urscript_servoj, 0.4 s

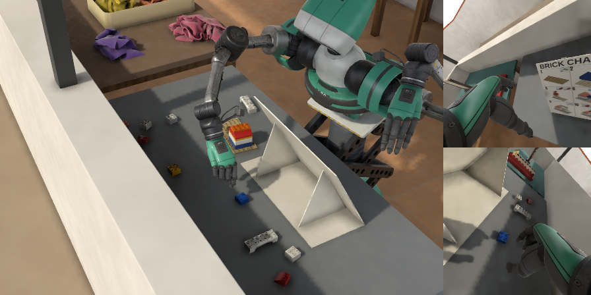R joints 126 9 -120 59 -34 50 133, 647 61 73, -1 0 -100, 23 97 0, 33, tips 16 14 124, 15 79 125, 7 44 74, -10 41 66, -21 39 59. L joints 53 93 20 116 88 -114 43, 390 423 337, 0 0 -100, -91 -42 0, 96, tips 15 12 123, 21 -106 124, 4 -106 125, -13 -107 122, -28 -104 102. Torso joints 110. Base. Camera 1432 1006 1189, -49 -60 -63, -78 63 0
servoj([2.2004, 0.1582, -2.0868, 1.0297, -0.5858, 0.8649, 2.3145]) # right
rq_move(168) # right
set_thumb([0.016, 0.014, 0.124]) # right
set_index([0.015, 0.079, 0.125]) # right
set_middle([0.007, 0.044, 0.074]) # right
set_ring([-0.010, 0.041, 0.066]) # right
set_little([-0.021, 0.039, 0.059]) # right
servoj([0.9287, 1.6183, 0.3509, 2.0191, 1.5281, -1.9826, 0.7550]) # left
rq_move(0) # left
set_thumb([0.015, 0.012, 0.123]) # left
set_index([0.021, -0.106, 0.124]) # left
set_middle([0.004, -0.106, 0.125]) # left
set_ring([-0.013, -0.107, 0.122]) # left
set_little([-0.028, -0.104, 0.102]) # left
set_torso([0.110])
set_base([0.000, 0.000, 0.0000])

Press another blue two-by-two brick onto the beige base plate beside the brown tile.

servoj([2.1331, 0.0496, -2.0279, 0.9171, -0.5950, 0.9271, 2.2345]) # right
rq_move(183) # right
set_thumb([0.015, 0.018, 0.124]) # right
set_index([0.016, 0.074, 0.125]) # right
set_middle([0.007, 0.043, 0.075]) # right
set_ring([-0.010, 0.040, 0.066]) # right
set_little([-0.021, 0.039, 0.060]) # right
servoj([0.9280, 1.6219, 0.3510, 2.0182, 1.5309, -1.9802, 0.7557]) # left
set_base([0.000, 0.000, 0.0001])
